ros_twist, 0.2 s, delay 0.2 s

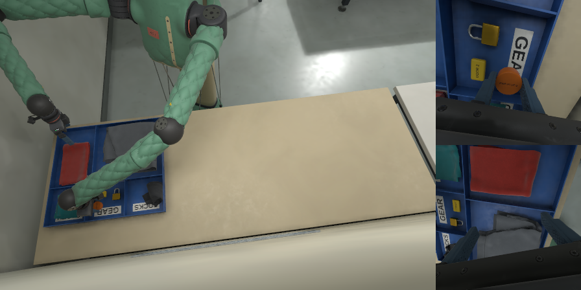R 742 -267 247, 15 2 -99, -67 -73 -11, 110. L 1002 -40 88, -1 0 -100, 90 43 0, 41. Base. Camera 917 597 1237, -34 -15 -93, -35 94 -2

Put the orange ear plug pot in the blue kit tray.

right_twist: {linear: {x: 0.000, y: 0.000, z: 0.000}, angular: {x: 0.00, y: 0.00, z: 0.00}}
right_gripper: {position: 0.110}
left_twist: {linear: {x: 0.002, y: 0.002, z: -0.004}, angular: {x: 0.00, y: 0.00, z: 0.00}}
left_gripper: {position: 0.037}
cmd_vel: {linear: {x: 0.000, y: 0.000}, angular: {z: 0.00}}
